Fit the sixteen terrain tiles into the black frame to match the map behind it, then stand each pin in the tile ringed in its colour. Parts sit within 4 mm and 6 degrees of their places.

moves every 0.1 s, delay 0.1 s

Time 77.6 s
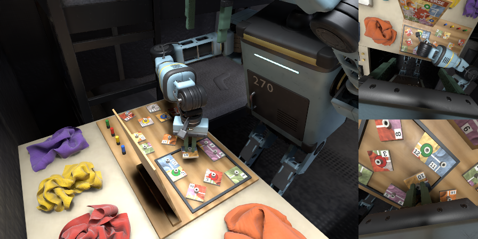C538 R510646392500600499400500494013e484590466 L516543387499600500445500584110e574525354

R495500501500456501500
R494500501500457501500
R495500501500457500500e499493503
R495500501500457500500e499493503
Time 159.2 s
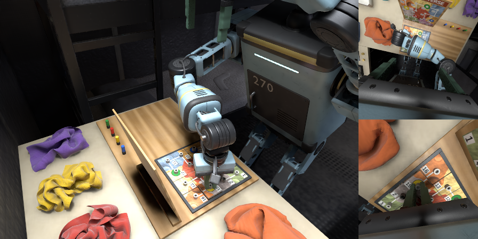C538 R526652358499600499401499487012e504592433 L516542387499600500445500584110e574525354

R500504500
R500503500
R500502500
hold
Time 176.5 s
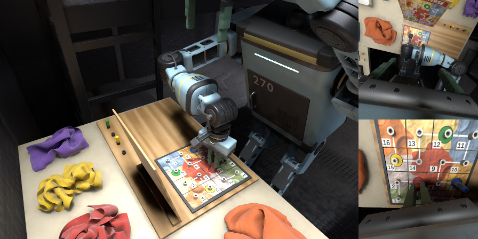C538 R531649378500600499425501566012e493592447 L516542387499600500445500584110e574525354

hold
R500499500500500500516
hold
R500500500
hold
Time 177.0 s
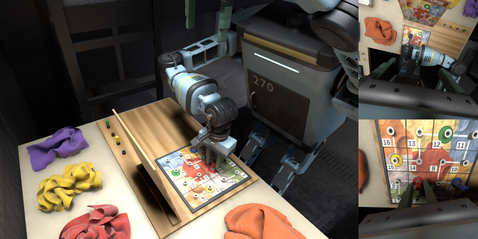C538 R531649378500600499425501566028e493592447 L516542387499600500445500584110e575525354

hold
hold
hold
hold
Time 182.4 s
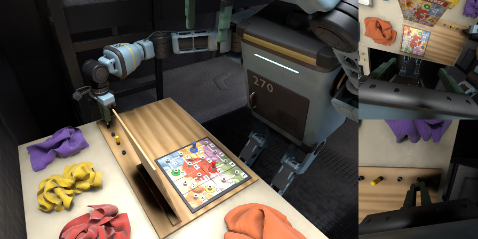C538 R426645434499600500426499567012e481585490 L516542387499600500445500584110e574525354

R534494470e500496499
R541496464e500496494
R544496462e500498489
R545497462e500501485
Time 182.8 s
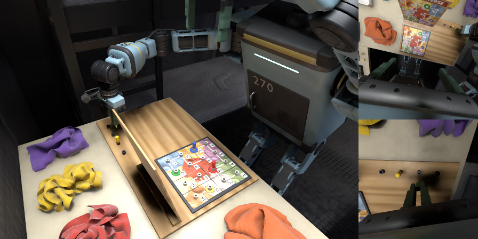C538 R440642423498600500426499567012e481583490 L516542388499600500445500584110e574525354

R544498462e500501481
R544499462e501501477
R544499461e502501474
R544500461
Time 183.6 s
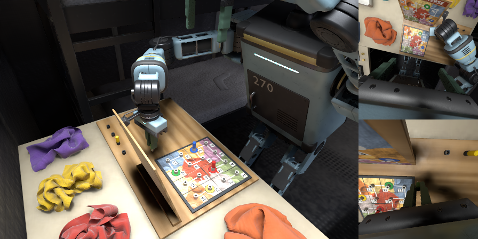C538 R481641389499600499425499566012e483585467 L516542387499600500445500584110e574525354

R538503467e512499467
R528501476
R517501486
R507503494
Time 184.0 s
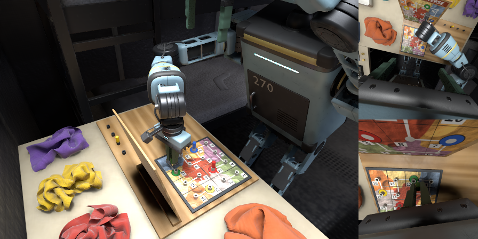C538 R498642375499600499425499566012e489586452 L516542387499600500445500584110e574525354

R502506498
R499506500
hold
hold
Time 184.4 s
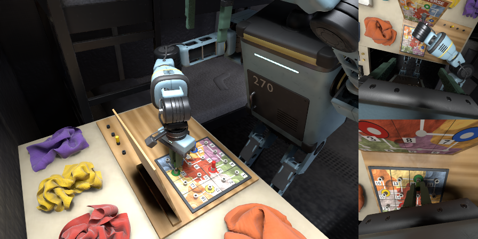C538 R499645374499600499425500566012e490587452 L515543387499600500445500584110e574525354

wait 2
R500501501
R501502501
R501505501
R500508500
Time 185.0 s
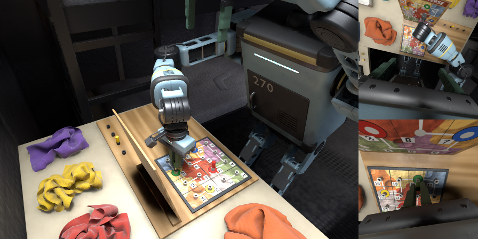C538 R499645374499600499425500566012e490587452 L516542387499600500445500584110e574525354

R500509500
R500508500
R500505500
hold
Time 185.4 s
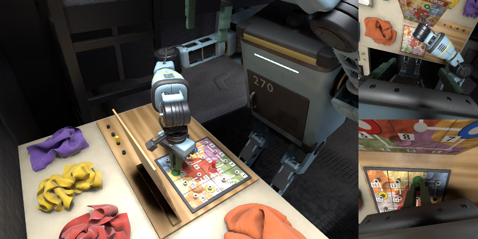C538 R499648374499600499425500566012e490589452 L516543387499600500445500584110e574525354

hold
R500500500499500500516
hold
hold
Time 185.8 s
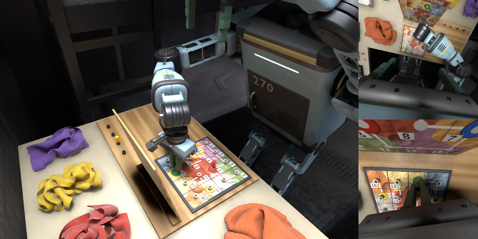C538 R499649374499600498425500566019e490590452 L516542387499600500445500584110e574525354

hold
hold
hold
R500488500
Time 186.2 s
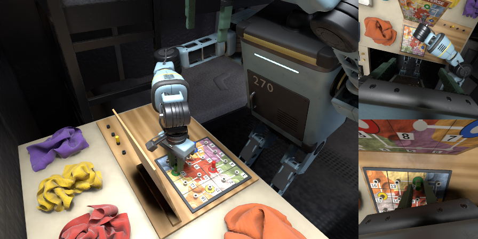C538 R499649374499600498425500566028e490590453 L516542387499600500445500584110e574525354

R499478500
R495483505
R490495513
R479500525e490497524
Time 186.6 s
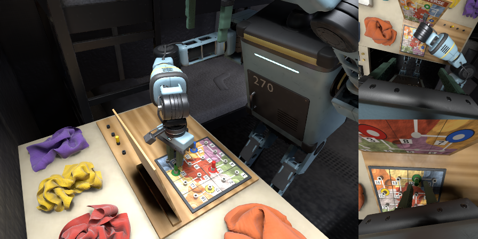C538 R498643376499600498425500566028e489587454 L516542387499600500445500584110e574525354

R469501535e487496534
R462501540e488498539
R459501541e490499539
R456500538501500500500e493498535
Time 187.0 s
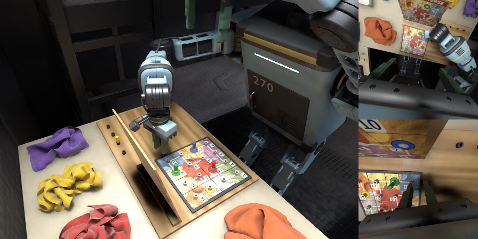C538 R481643393499600498425500566028e483586472 L516542388499600500445500584110e575524354

R454501536e495498529
R450501531500501500500e497498522
R448501527e499498514
R449501520
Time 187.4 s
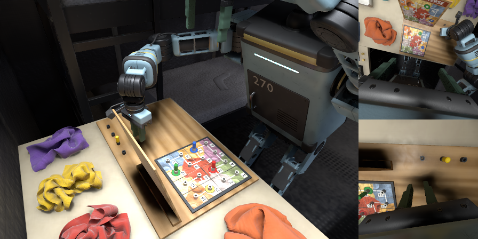C538 R458643407499600499425500567028e481585482 L516542388499600500445500584110e575525354

R452501513
R464501505
R478501501
R490503499
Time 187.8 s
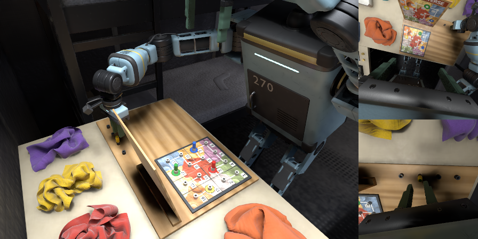C538 R442644410499600499425500567028e482585478 L515543387499600500445500584110e575525354

R497506499
R500505499
R500503500
hold
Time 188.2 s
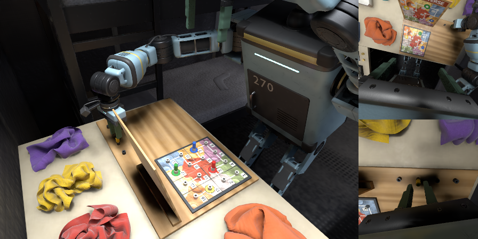C538 R441645410499600499425499567028e482586477 L516542387499600500445500584110e575524354

hold
hold
R501506500
R501513500
R500514500
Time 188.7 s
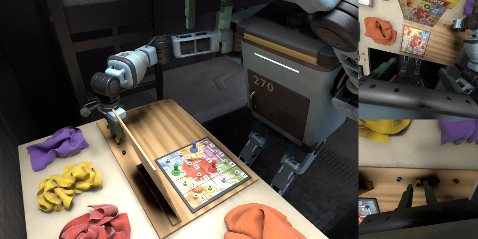C538 R441646410499600499426499567028e482586477 L516542387499600500445500584110e575524354

R500509500
R500504500
hold
hold
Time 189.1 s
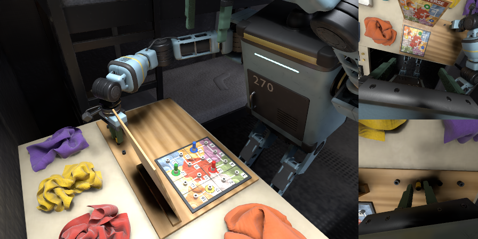C538 R441651410499600499425499567028e482589477 L516542387499600500445500584110e575524354

R500500500500500500479
hold
hold
hold
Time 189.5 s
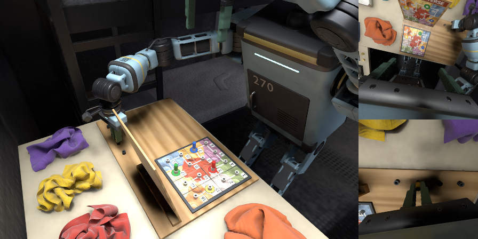C538 R441651410499600499425499567012e482589477 L516542387499600500445500584110e575524354

hold
hold
R500491500
R501482500
R508480499
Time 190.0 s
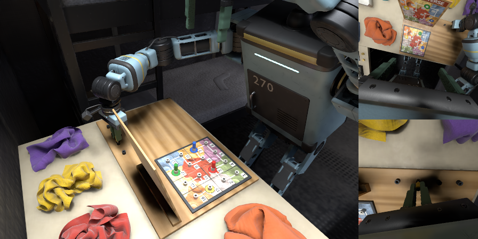C538 R441648410499600499425499567012e482588477 L515543387499600500445500584110e575525354

R517485496e498490507
R533490491
R547493487
R554496483
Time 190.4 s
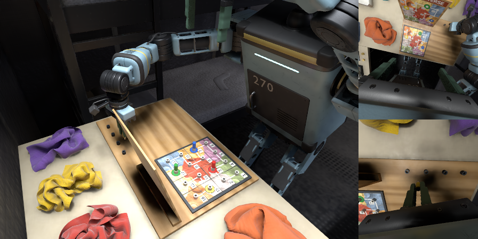C538 R455642407498600499426499567012e481584481 L515543387499600500445500584110e574525354

R557497479
R557497474e501499484
R556497471
R554499468
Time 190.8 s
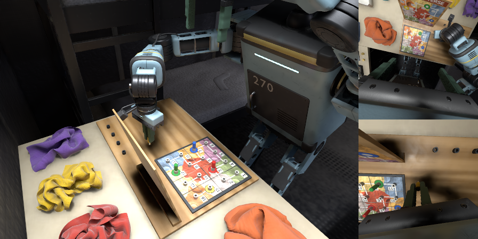C538 R481641397499600499426500567012e482584475 L515543387500600500445500584110e574525354

R552500466
R550501463
R548501461e515500456
R546502459e519499453
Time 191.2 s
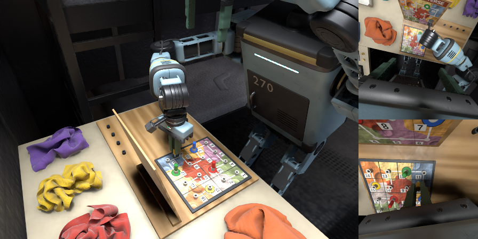C538 R501641383499600499426500567012e485586462 L516542388499600500445500584110e574525354

R544503457500499500500e523501453
R541505458e527503453
R536503461
R526501471
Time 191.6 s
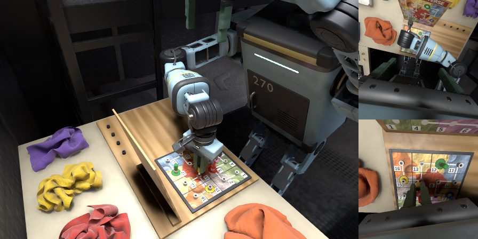C538 R522642363499600500425500566012e499586437 L516542387499600500445500584110e574525354

R515500483
R506503492
R501507498
R500506500
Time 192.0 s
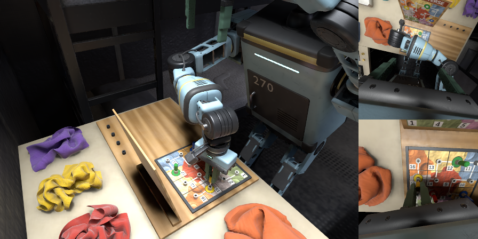C538 R527644358499600499425500566012e503588433 L516543387499600500445500584110e574525354

hold
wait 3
R500501501
R500502501
R500505500
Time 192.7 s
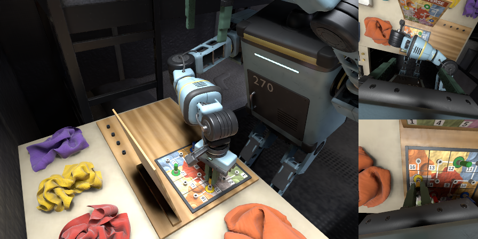C538 R527645358499600499425500566012e503588433 L516542387499600500445500584110e574525354

R500508500
R500509500
R500508500
R500505500
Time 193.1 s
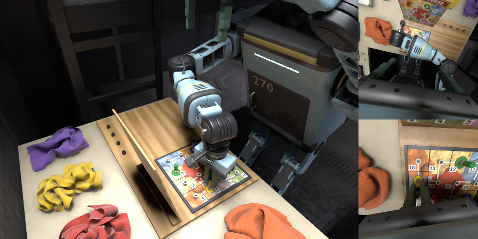C538 R527647358499600499425500566012e503590433 L516542387499600500445500584110e574525354

hold
hold
R500500500500500500516
hold
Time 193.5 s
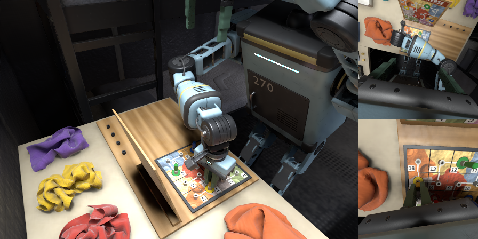C538 R527649358499600499425500566012e503590433 L516542387499600500445500584110e574525354

hold
hold
hold
hold
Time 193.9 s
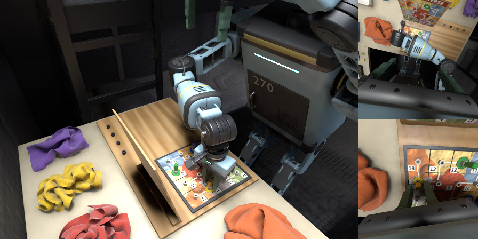C538 R527649358499600499425500566028e503590433 L516542387499600500445500584110e574525354

hold
hold
hold
hold
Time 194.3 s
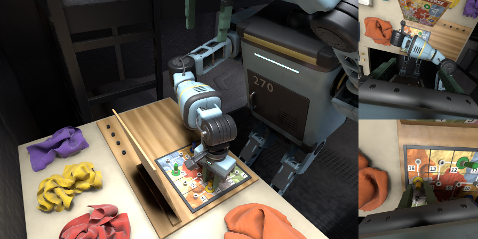C538 R527649358499600499425500566028e503590433 L516542387499600500445500584110e574525354

R500488500
R501476500500500500522
R504466502e496480501
R509462505500500500540e496478502
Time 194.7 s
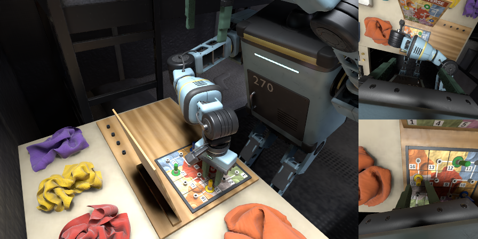C538 R527640359499600499425500566049e502585433 L515543387499600500445500584110e574525354

R515460509e496479503
R521461513500500500537e497481503
R524466515e498484502
R523471514500500500521e500485500
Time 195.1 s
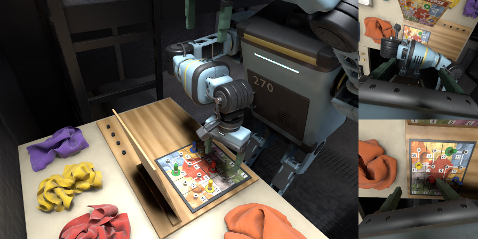C538 R536623364499600498425500566100e501577434 L516542387499600500445500584110e575525354

R518480510
R511488506
R505495503
R501499501
